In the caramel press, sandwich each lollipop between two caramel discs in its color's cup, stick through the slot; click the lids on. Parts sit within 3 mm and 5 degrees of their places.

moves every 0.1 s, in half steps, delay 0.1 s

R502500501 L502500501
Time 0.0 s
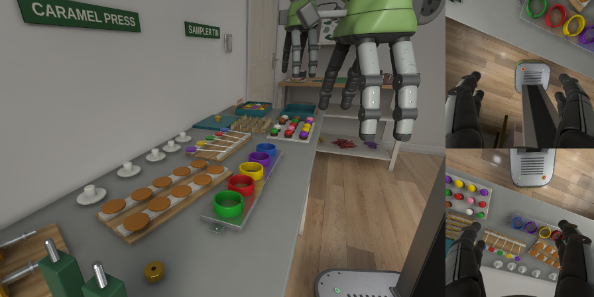C523 R548509406500600500494500400126t518426647i518574647m482574647r482426647e619474417 L546518330500600500507500600126t518574647i518426647m482426647r482574647e620475318

B501503496
B503512484
B506524469
R498498492 L498500492 B509536454
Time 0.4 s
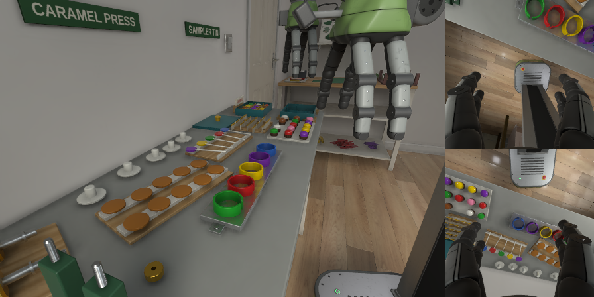C523 R549509407500600499490499401126t518426647i518574647m482574647r482426647e619474413 L544518331500600499511501599126t518574647i518426647m482426647r482574647e616475314

B512545442
B515552433
B516556427
B517557426
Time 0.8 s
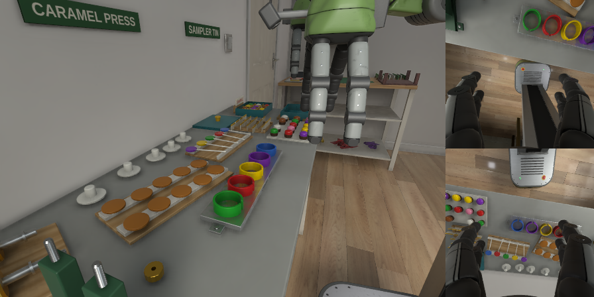C523 R549508401500600500471500404126t518426647i518574647m482574647r482426647e620473395 L530518326500600500529500596126t518574647i518426647m482426647r482574647e599475298

B516554428
B515549434
B512542444
B509533457
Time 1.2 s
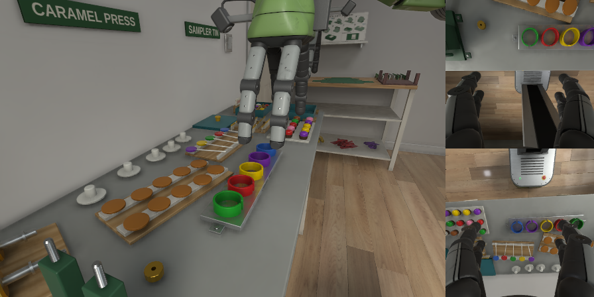C523 R549509397500600500455500411126t518426647i518574647m482574647r482426647e619474381 L517518327500600500546500589126t518574647i518426647m482426647r482574647e582475289

B506522471
B502510487
hold
hold
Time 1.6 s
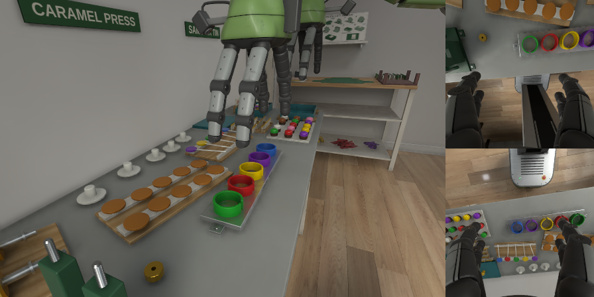C523 R548509395500600500449500414126t518426647i518574647m482574647r482426647e617474373 L512518328500600500552500586126t518574647i518426647m482426647r482574647e572475284

hold
hold
hold
R496500495
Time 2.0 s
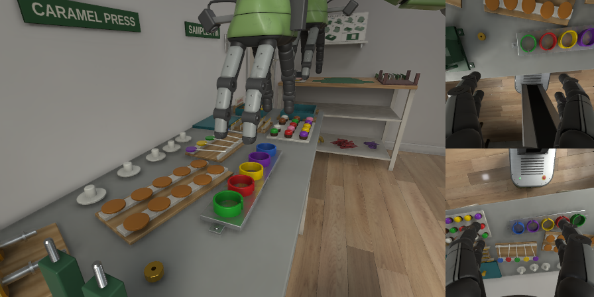C523 R549509396500600500449500414126t518426647i518574647m482574647r482426647e617474373 L513518329500600500552500586126t518574647i518426647m482426647r482574647e572475284

R499508497e500508500 L499508497e500508500
R503522499e500524500 L503522499e500524500
R504540501e500540500 L504540501e500540500
R503550502e500550500 L503550502e500550500
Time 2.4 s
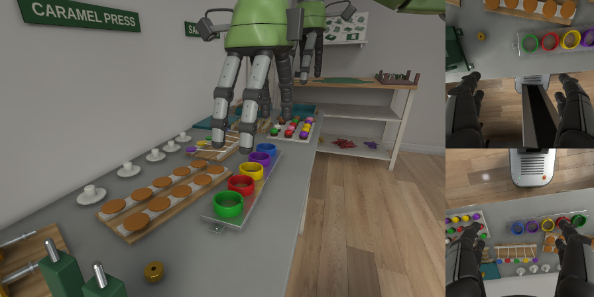C523 R549512396500600500449500414126t518426647i518574647m482574647r482426647e617476373 L512521328500600500552500586126t518574647i518426647m482426647r482574647e572477284

R502556501e500554500 L502554501e500552500
R500552500e500552500 L500552500e500550500
R501544498e500546500 L499544497e500546500
R501526498e497532501 L501528498e497536501
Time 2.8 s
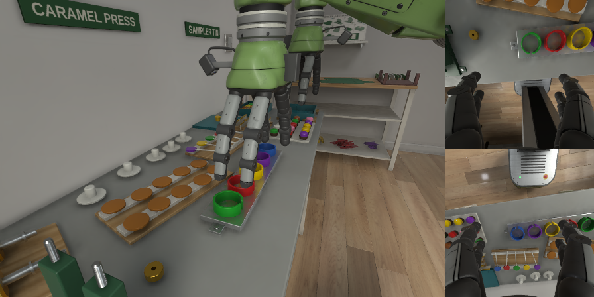C523 R549524396500600500449500414126t518426647i518574647m482574647r482426647e617487373 L513533329500600500552500586126t518574647i518426647m482426647r482574647e572488284

Re500514500 Le500518500
hold
R503500499
hold
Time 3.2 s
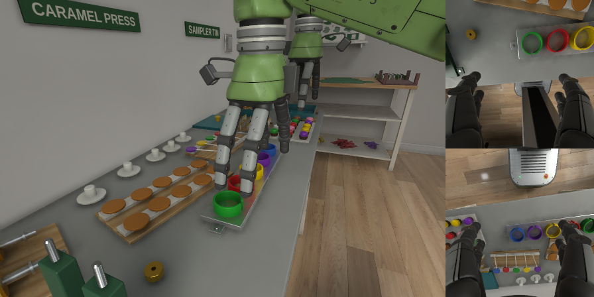C523 R549526396500600500449500414126t518426647i518574647m482574647r482426647e617491373 L513535328500600500552500586126t518574647i518426647m482426647r482574647e572492284

hold
R495502497500494500500t500504500i500496500m500496500r500504500 L496502499500494500500t500496500i500504500m500504500r500496500
R489504495500488500500t500509500i500491500m500491500r500509500 L487504501500488500500t500490500i500510500m500510500r500490500
R478510490500482500500t500512500i500489500m500489500r500511500 L475506505500482500500t500488500i500512500m500512500r500488500
R467514485500480500500t500510500i500489500m500489500r500511500 L465508510500480500500t500490500i500511500m500511500r500489500
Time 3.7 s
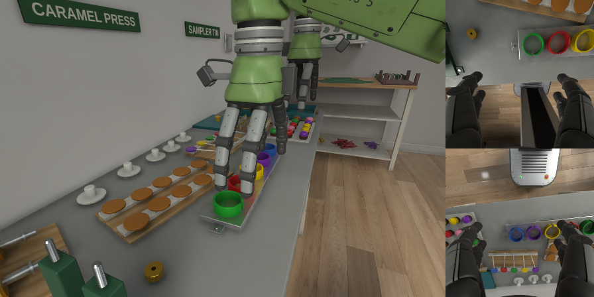C523 R547527395500600500454500411118t518433647i518567647m482567647r482433647e615491374 L511536329500600500547500588117t518567647i518433647m482433647r482567647e570493286

R454518482500478500500t500507500i500489500m500489500r500511500 L451510513500476500500t500493500i500511500m500511500r500489500
R447520479500474500500t500505500i500489500m500489500r500511500 L442514515500474500500t500495500i500511500m500511500r500489500
R443522477501472503500t500505500i500489500m500489500r500511500e460506507 L438514517502472501500t500495500i500511500m500511500r500489500
R443522477501470503500t500506500i500489500m500489500r500511500 L438514517501470503500t500494500i500511500m500511500r500489500
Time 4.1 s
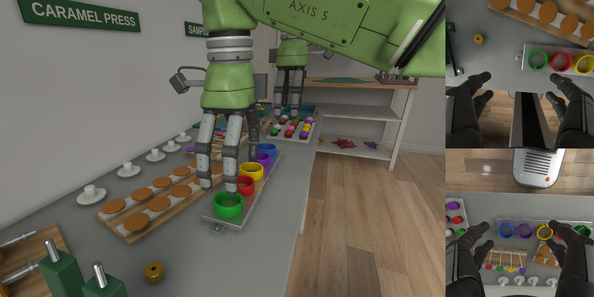C523 R539530392501600500468500405097t518442647i518555647m482555647r482445647e609493375 L502538331501600500533500594096t518558647i518445647m482445647r482555647e563495290

R444522475499468502500t500507500i500489500m500489500r500511500 L440514515501468503500t500493500i500511500m500511500r500489500
R446520476499468502500t500508500i500489500m500489500r500511500 L441512513499468502500t500492500i500511500m500511500r500489500
R446522476499466502500t500509500i500489500m500489500r500511500 L441514513500466500500t500491500i500512500m500512500r500488500
R445522478501464503500t500509500i500488500m500488500r500512500 L440514515502464501500t500491500i500512500m500512500r500488500
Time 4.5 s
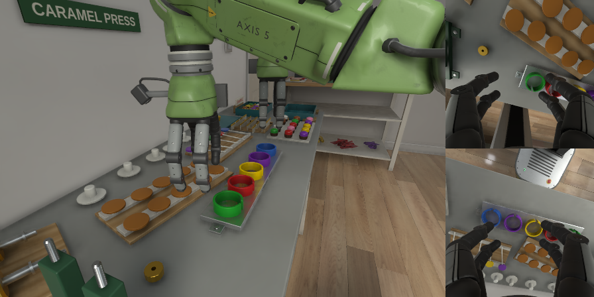C523 R527535387501600500490500401076t518450647i518542647m482542647r482458647e599494375 L488541334501600500511500599075t518550647i518458647m482458647r482542647e552497297

R443522477501464503500t500509500i500494500m500494500r500506500 L438514517501464503500t500491500i500505500m500505500r500495500
R444522475499464502500t500509500i500494500m500494500r500506500 L440512515501464503500t500491500i500505500m500505500r500495500
R446522476499464502500t500512500 L440512515501464503500t500488500i500504500m500504500r500496500
R445522478501464503500t500504499i500492498m500492498r500508498 L441512516502464501500t500496499i500509498m500509498r500492498
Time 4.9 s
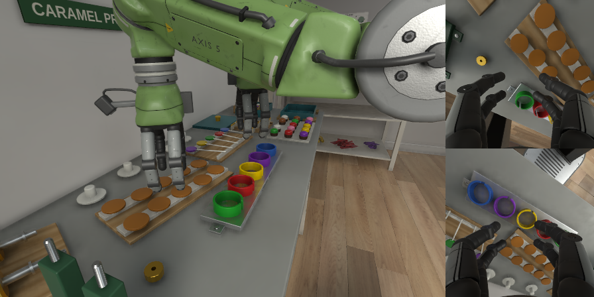C523 R515540382501600500516500401055t518462647i518532647m482532647r482468647e589495375 L475544338501600500484501599054t518538647i518468647m482468647r482532647e541498302

R445522478501464503500t500514496i500477493m500477493r500523493 L440512515502464501500t500486496i500524493m500524493r500476493
R445522478499464502500t500503500i500499500m500499500r500501500 L440514515501464503500t500498500i500501500m500501500r500498500
R446522476499464502500t500511498i500491498m500491498r500509498 L441514516499464502500t500499501i500493502m500493502r500506502
R446522476501466503500t500497502i500512503m500512503r500488503 L441514516499466502500
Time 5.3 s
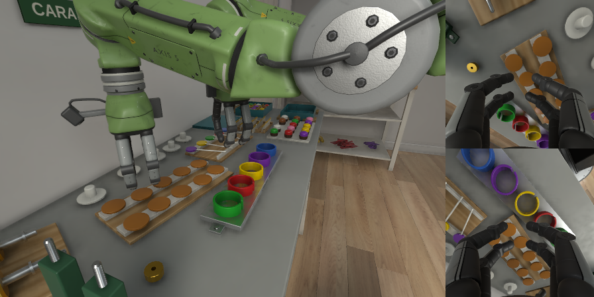C523 R503545377501600500541500409027t518474645i518517644m482517644r482483644e579494374 L462548341501600500459500591026t518526645i518483643m482483643r482517643e530498307

R447524479501468503500t500497501 L441514516501468503500i500494501m500494501
R448526480499468502500i500509502m500509502r500491502 L445516514501470503500
R461532483499472502500 L453524512502472501500
R472534488501474503500 L467530510502472501500
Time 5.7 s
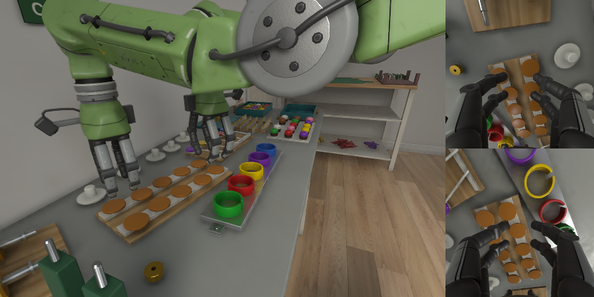C523 R491550372501600500562499421040t518472647i518528646m482528646r482472646e568492372 L449551344501600499439501579042t518529647i518471647m482471647r482528647e518494311

R484534494501476503500 L481530507501476503500
R493528496499478502500 L492526504501478503500
R501520498499482502500 L499518502501482503500
R502512501500484500500 L503510499499486502500
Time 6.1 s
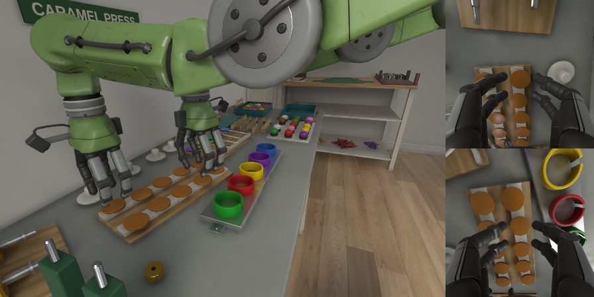C523 R486558370500600500576499435041t518471647i518528647m482528647r482472647e563491371 L443558345501600500424501565042t518529647i518471647m482471647r482528647e513493313

L503504499500492500500
hold
hold
R503498499
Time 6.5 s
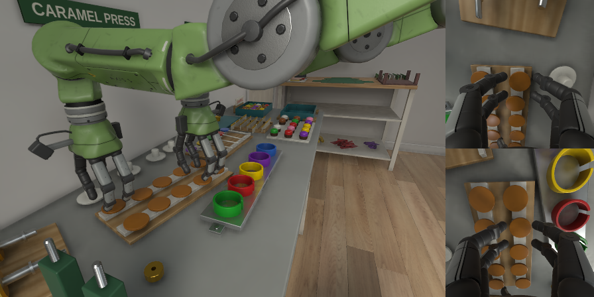C523 R486559370501600500579500439041t518471647i518528647m482528647r482472647e563491371 L443560345501600500421501561042t518529647i518471647m482471647r482528647e513493313

hold
hold
R506498502 L504496501
R506496502 L506496502
R506498502 L506496502
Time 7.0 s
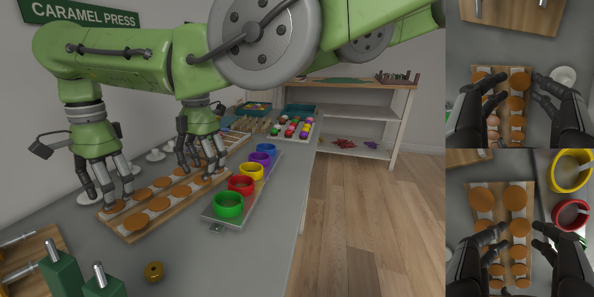C523 R486559370500600500579500439041t518471647i518528647m482528647r482472647e563491371 L443559345500600500421500561042t518529647i518471647m482471647r482528647e513493313

R504498501
hold
hold
R502516501 L505516503
R502530501t500503500i500497500m500497500r500503500 L506530506t500497500i500503500m500503500r500497500
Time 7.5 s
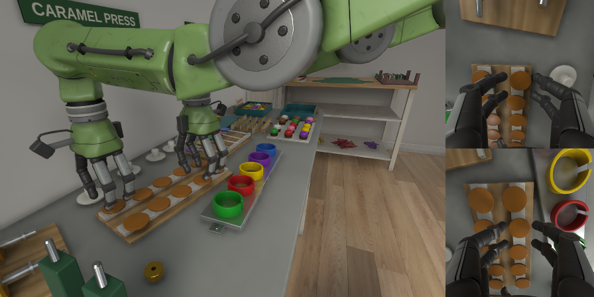C523 R486559370500600500579500439041t518471647i518528647m482528647r482472647e564492371 L443559345500600500421500561042t518529647i518471647m482471647r482528647e514493313

R502532501t500505500i500495500m500495500r500505500 L505532503t500495500i500505500m500505500r500494500
R502520501501500503500t500505500i500495500m500495500r500505500 L502520501501500503500t500495500i500505500m500505500
R502510501t500502500i500498500m500498500r500502500 L503508499t500495500i500505500m500505500r500495500
R504502501t500504499i500494499m500494499r500506499 Lt500497499i500505499m500505499r500496499
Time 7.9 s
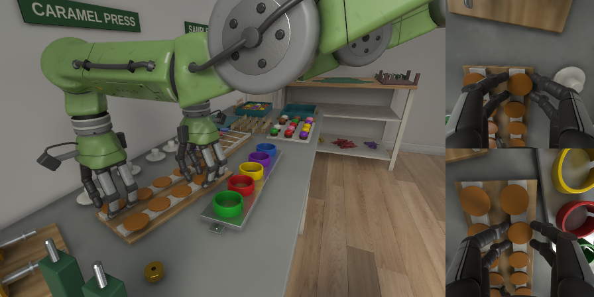C523 R486565370500600500579500439033t518476647i518525647m482525647r482475647e563493371 L444565346500600500421500561034t518525647i518475647m482475647r482524647e514494313

Lt500498499r500496498
R502496501 L502496501
R502484501 L501484503
R503466502 L504466501r500498500
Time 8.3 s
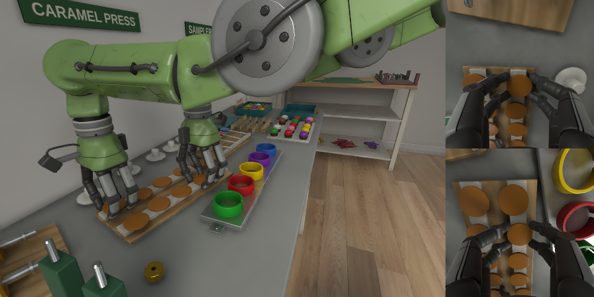C523 R486565370500600500579500439029t518477646i518522647m482522647r482477647e564493371 L444565346500600500421500561030t518523646i518476647m482476647r482521646e514495313

R514444507 L520440499
R532430517 L540428498
R558444531 L570444499r500497499
R580472546 L596474496
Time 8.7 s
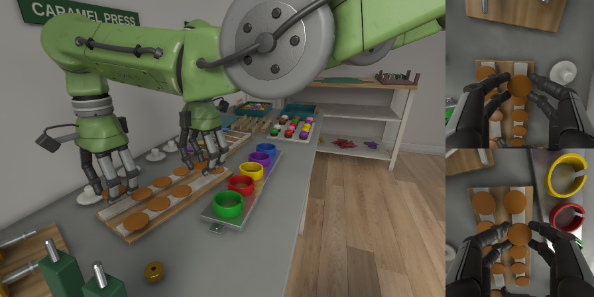C523 R488555372499600500579501439029t518477646i518522646m482522646r482478647e567493372 L447555346499600500421499561030t518523646i518477646m482477646r482522646e518495312

R591494555 L610494496e578544477
R591500558 L612498497
R591502558 L610500496
R589504554 L610502494
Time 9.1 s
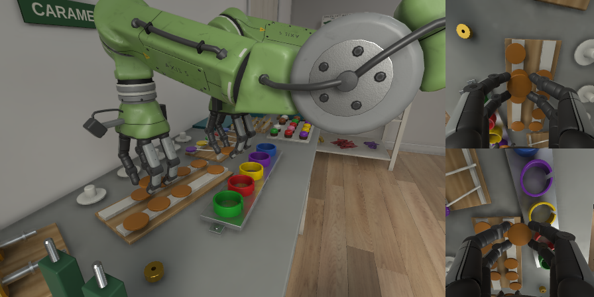C523 R505552382499600500579501439028t518478646i518522646m482522646r482478646e583497376 L468552346499600500421499561030t518523646i518477646m482477646r482521646e534504307

R577512546 L610502494
R562522536 L609504495r500498500
R539524524 L596512496
R521522512 L577522496
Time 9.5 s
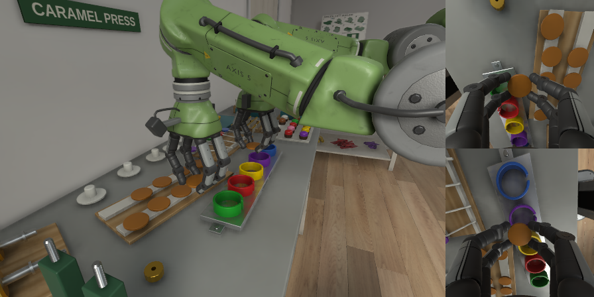C523 R521554392499600500579501439028t518478646i518522646m482522646r482478646e597500377 L490552345499600500421499561029t518523646i518477646m482477646r482521646e551508300

R508514506 L548526496
L526524498
R501500498 L510514499
hold
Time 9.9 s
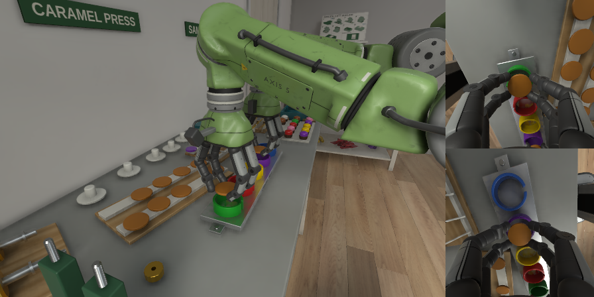C523 R523557394500600500579500439028t518478646i518521646m482522646r482478646e599501377 L501557345500600500421500561029t518523646i518478646m482478646r482521646e559511295

hold
hold
hold
hold
R500500500 L498500499
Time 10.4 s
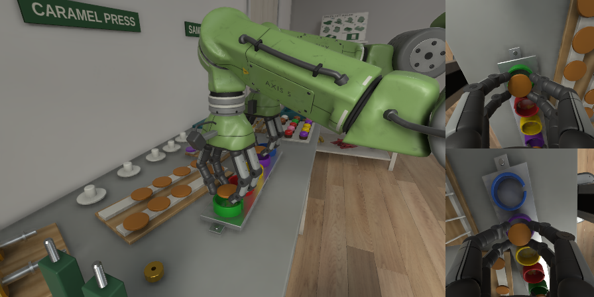C523 R524557394500600500579500439028t518478646i518521646m482522646r482478646e599501377 L502557345500600500421500561029t518523646i518478646m482478646r482521646e559511295

hold
hold
hold
R502504497 L501506498
R505510496i500498499m500498499 L501510498i500502499
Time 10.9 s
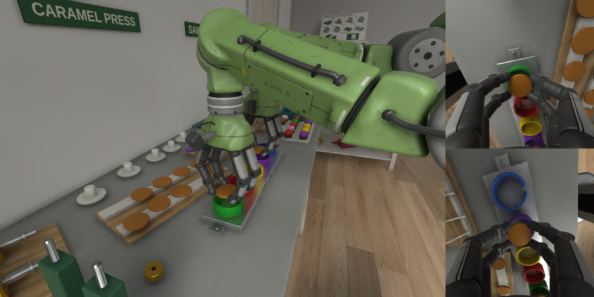C523 R523557394500600500579500439027t518478646i518521646m482522646r482478646e599501377 L501557345500600500421500561029t518523646i518478646m482478646r482521646e558511295

R504510498t500501500i500499500m500499500r500501500 L501510498t500499500i500501500m500501500r500499500
R501506498t500499500i500501500m500501500r500499500 L500506500t500501500i500499500m500499500r500501500
R500502500500500500500t500498500i500502500m500502500r500498500 Lt500502500i500498500m500498500r500502500
R501498498t500498500i500502500m500502500r500498500 L501496498t500503500i500498500m500497500r500502500
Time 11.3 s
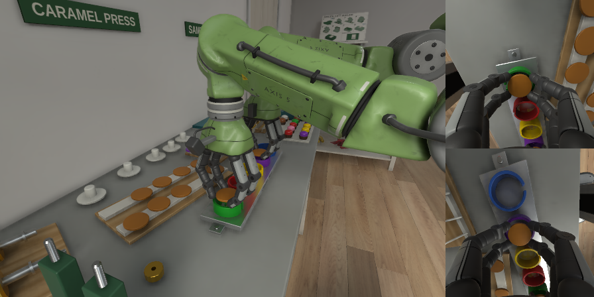C523 R524559394500600500579500439028t518478646i518522646m482522647r482478647e599502377 L501559345500600500421500561030t518523646i518477646m482477646r482522646e558512295

R498482499t500497500i500503500m500503500r500497500 L499482497t500503500i500497500m500497500r500503500
R488468499t500496500i500505500m500505500r500495500 L489468495t500503500i500496500m500496500r500504500
R458464498t500496500i500505500m500505500 L457464488i500496500m500496500r500505500
R423468497 L423468482t500502500
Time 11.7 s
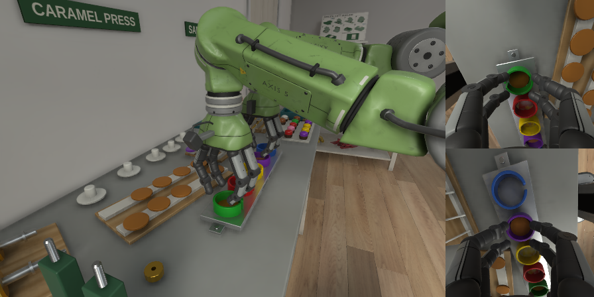C523 R522556394500600500579500439035t518474646i518525646m482525647r482474647e598501377 L500556344500600500421500561037t518527646i518474646m482474646r482525646e558511296

R400480496 L398480476
R390492496r500499500 L391494473
R390498496 L391500473
R393500494 L395502474
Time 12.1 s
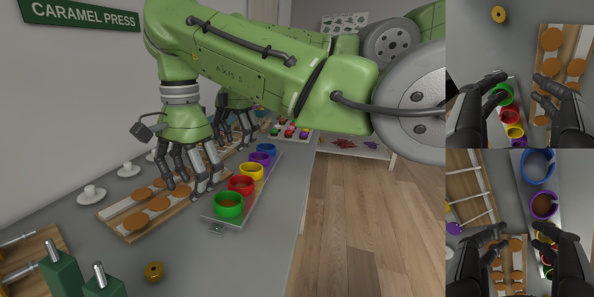C523 R500552393501600500579499439041t518472646i518529647m482529647r482471647e573494380 L478552339501600500421500561041t518529646i518472646m482471646r482529647e541506302

R412514495 L413514476
R432528498 L431526481
R461532498 L462532489
R484528499 L485526497
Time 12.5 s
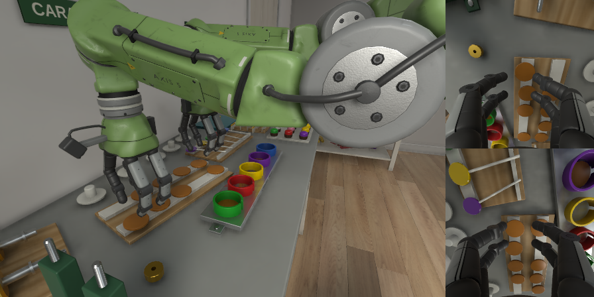C523 R483556392501600500579499439041t518472646i518529647m482529647r482471647e558487381 L460556334501600500421501561041t518529646i518472646m482471646r482529647e530504304

R500518500 L502516501
hold
L504500501
hold
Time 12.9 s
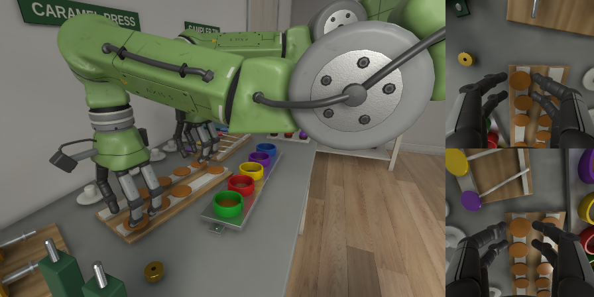C523 R482559392500600500579500439041t518472646i518529647m482529647r482471647e558488381 L459559334500600500421500561041t518529646i518472646m482471646r482529647e530505304

R503502499
R504516501 L502498501
R503530502t500502500i500497500m500497500r500503500
R503528502t500504500i500495500m500495500r500505500
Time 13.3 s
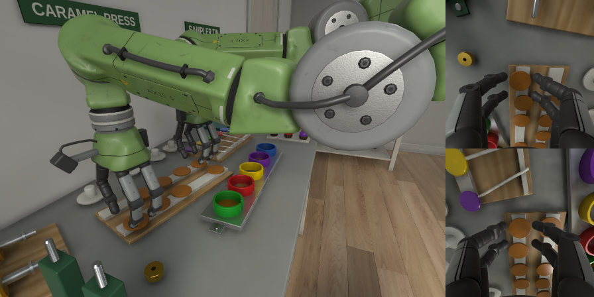C523 R482562392500600500579500439041t518472646i518529647m482529647r482471647e558489381 L459559334500600500421500561041t518529646i518472646m482471646r482529647e530505304

R504520501r500505500
R504510501t500504500i500495500m500495500r500505500
R503502499t500501500i500498500m500498500r500502500
Rt500503500i500495499m500495499r500505499
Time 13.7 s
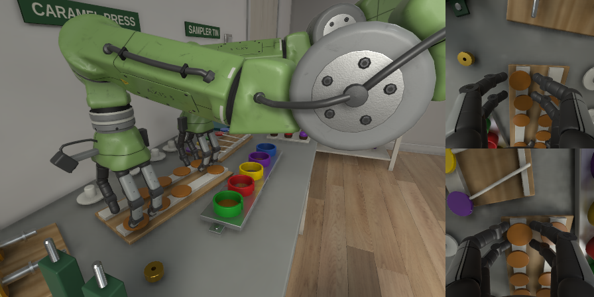C523 R482566392500600500579500439032t518476646i518524647m482524647r482476647e558490381 L459559334500600500421500561041t518529646i518472646m482471646r482529647e530505304

R503494499
R504480501i500495499m500495499r500506499
R506462502t500503499
R523440508
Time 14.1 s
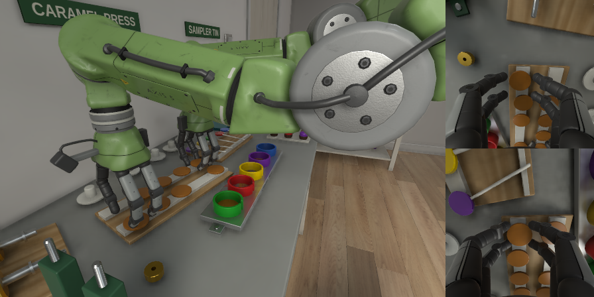C523 R482564392500600500579500439030t518477647i518522646m482522646r482477647e558490381 L459559334500600500421500561041t518529646i518472646m482471646r482529647e530505304

R547430517
R578450528
R601478536e582520506 Le496500502
R613496539
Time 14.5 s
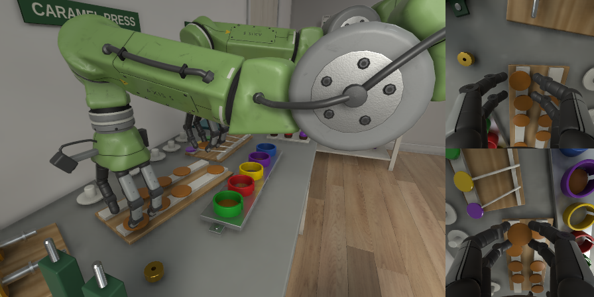C523 R490552395499600500579501439028t518477646i518522646m482522646r482478647e567492381 L459559334500600500421500561041t518529646i518472646m482471646r482529647e530505304

R612500541
R613502539
R610502540
R601510536r500503499
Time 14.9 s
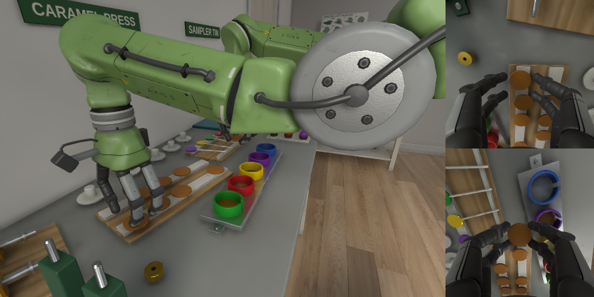C523 R513552403499600500579501439028t518478646i518522646m482522646r482479647e587497382 L459559334500600500421500561041t518529646i518472646m482471646r482529647e530505304

R586520530
R557526519
R529526510
R512518503
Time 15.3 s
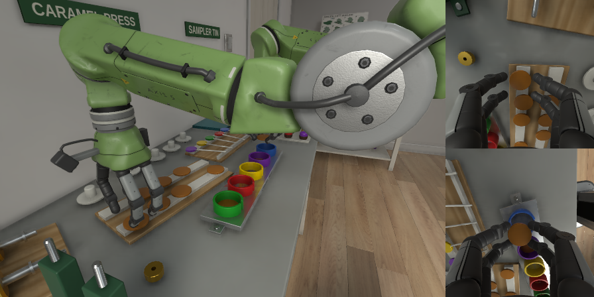C523 R530556410499600500579501439028t518478646i518521646m482522646r482479647e602500380 L459559334500600500421500561041t518529646i518472646m482471646r482529647e530505304

hold
hold
R501498498
L503500499
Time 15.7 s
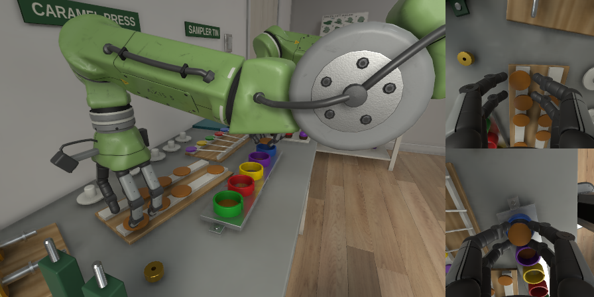C523 R531557410500600500579500439028t518478646i518521646m482521646r482479647e602500380 L459559334500600500421500561041t518529646i518472646m482471646r482529647e530505304

R501504498 L502516501
R501510498i500498499m500498499 L502530504t500498500i500502500m500502500r500497500
R501510498t500501500i500499500m500499500r500501500 L501530503t500496500i500504500m500505500r500495500
Rt500499500i500501500m500501500r500499500 L502520501i500504500
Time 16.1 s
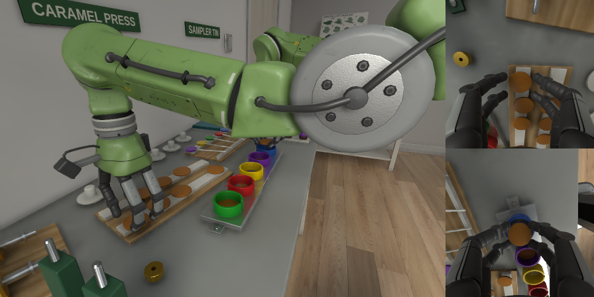C523 R531558410500600500579500439028t518478646i518521646m482521646r482479647e602501380 L459563334500600500421500561041t518528646i518472646m482471646r482528647e530505304

R503502499t500498500i500502500m500501500r500498500 L501508498t500496500i500504500m500505500r500495500
R503500499t500498500i500502500m500502500r500498500 L504502498t500499500i500501500m500501500r500499500
R503492499t500497500i500503500m500503500r500497500 Lt500498500i500504499m500504499r500495499
R497482501500502500500t500496500i500505500m500506500r500494500 L503498499
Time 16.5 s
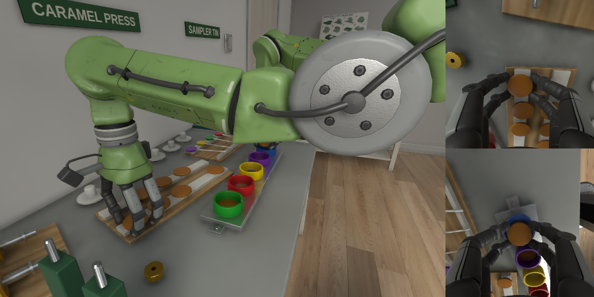C523 R531559410500600500579500439032t518476646i518523646m482523646r482477647e602501379 L459565335500600500421500561033t518525646i518476646m482476646r482524647e530506304

R487470501500516500500i500505500 L503484499t500497499i500505499m500505499r500494499
R473462501500530500500t500503500i500497500m500497500r500504500 L504466501m500503499
R456470502500538500500t500509500i500489500m500489500r500512500 L514442507r500496499
R437484504500540500500t500511500m500488500 L529430514
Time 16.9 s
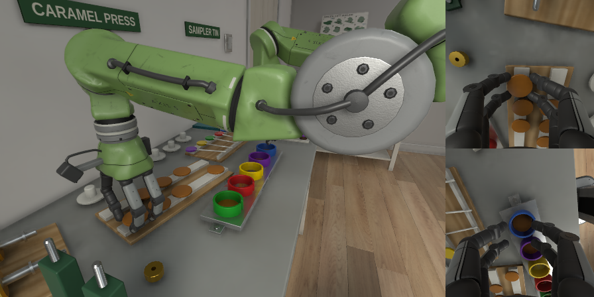C523 R528554410500600500572500431038t518473646i518527646m482527647r482473647e599499381 L460562335500600500421500561030t518523646i518478646m482478646r482522646e531506304

R427492505500540500500t500502500i500496499m500496499r500504499 L555446529
R427496505500540500500t500503499i500495498m500495498r500505498 L581474541
R427498505499540502500t500503500i500498500m500498500r500502500 L595492549i500502500m500503500
R429498506501538503500t500504499i500496499m500495499r500505499 L598496548
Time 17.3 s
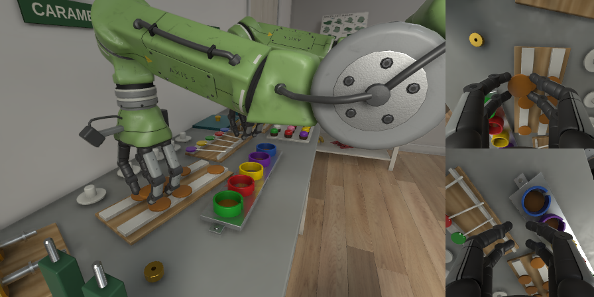C523 R513552411501600500549500413021t518481646i518517646m482517646r482483646e585497385 L470552340499600500421499561029t518523646i518478646m482478646r482522646e537505304

R429498506501538503500 L598500548
R428500503502540501500t500499500i500501500m500501500r500499500 L597500550i500503499m500503499
R433506504501540503500t500501500i500498500m500498500r500502499 L595500549
R443514503501538503500t500499501i500501501m500502501r500498501 L593502547
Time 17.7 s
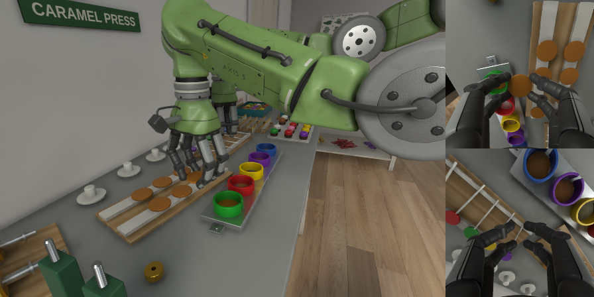C523 R498552412501600500522500403014t518484645i518514645m482513645r482487645e571493388 L489552351499600500421499561029t518523646i518478646m482478646r482522646e548508303

R460522502501538503500t500501500i500499500m500499500r500502500 L583512541
R477528502501540503500t500501500i500498500m500497500r500503500 L567520533
R493526500501540503500t500500501i500500501m500500501r500500501 L543524519
R498516499499536502500t500502499i500497499m500497499r500502499 L522520510
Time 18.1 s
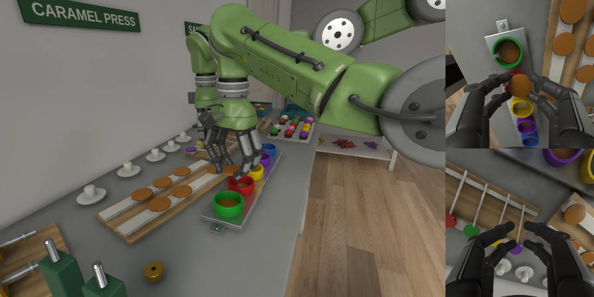C523 R488557413501600500490500400012t518485646i518513645m482513646r482488646e562491390 L507555360499600500421499561028t518523646i518478646m482478646r482522646e555511302

R500506500500522500500t500500501i500502501m500503501r500496501 L508512503501500498500
R501502498500510500500
Rt500499501
hold
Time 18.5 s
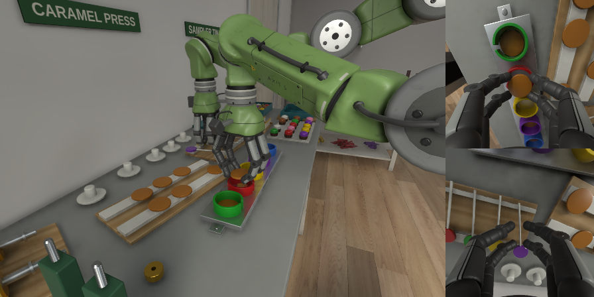C523 R488559413501600500476500403013t518485647i518514646m482514646r482486646e561491390 L509557361500600500421500561028t518523646i518479646m482479646r482522646e556511302

R503500499 L503500499
R504514498502498501500 L504506498
R505528496t500503500i500497500m500497500r500503500 L504510498i500501500m500502500
R505530496500498500500t500505500i500495500m500495500r500505500 L503510499t500499500m500501500r500499500
